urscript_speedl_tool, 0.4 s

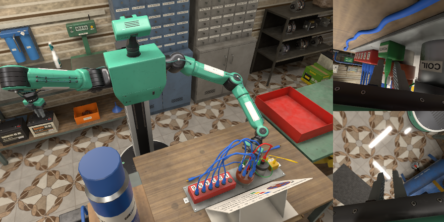R -815 888 1029, 0 100 0, 99 0 -16, 17. L 417 1070 770, -55 49 -67, 77 1 -63, 20. Base. Camera 1128, -2 65 76, 100 3 0

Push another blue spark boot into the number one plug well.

speedl(in_tool([0.000, 0.001, 0.000, 0.00, 0.00, 0.00]), a=5) # right
rq_move(215) # right
speedl(in_tool([-0.008, -0.001, -0.056, 0.00, 0.00, 0.00]), a=5) # left
rq_move(219) # left
set_base([0.000, 0.000, 0.000])
